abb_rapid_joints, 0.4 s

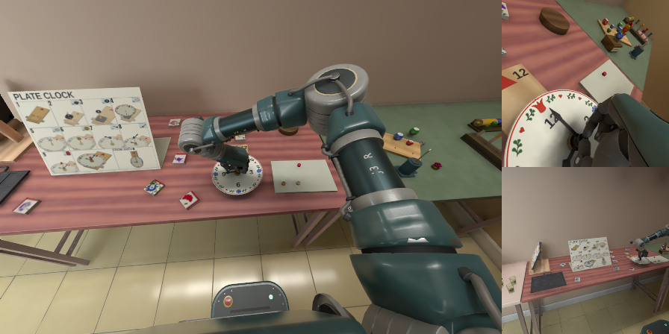R joints 99 6 -113 92 -94 102 -20, 499 13 60, 0 1 -100, 22 -98 -1, 0, tips 18 36 105, 19 54 106, 6 43 73, -10 40 65, -22 39 59. Torso joints 628. Base. Head -5 52. Camera 129 -8 542, 62 -5 -79, -8 -100 0
MoveAbsJ [99.1,6.0,-112.9,91.6,-93.7,102.4,-19.6], vmax, fine, tool0;
g_MoveTo 0.0;
Set_thumb [18.0,36.2,105.1];
Set_index [19.3,54.0,105.9];
Set_middle [6.1,43.4,73.2];
Set_ring [-10.0,40.3,65.3];
Set_little [-21.6,39.4,59.1];
Set_torso [627.6];
Set_base [0.0,0.0,0.0];
Set_head [-4.7,51.7];

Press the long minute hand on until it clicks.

MoveAbsJ [98.6,5.9,-113.2,91.2,-94.0,102.1,-19.6], vmax, fine, tool0;
Set_thumb [17.1,36.6,106.7];
Set_index [18.3,59.8,109.0];
Set_middle [6.5,43.7,73.7];
Set_ring [-9.7,40.4,66.1];
Set_little [-21.5,39.4,59.8];
Set_base [0.0,-0.1,0.0];
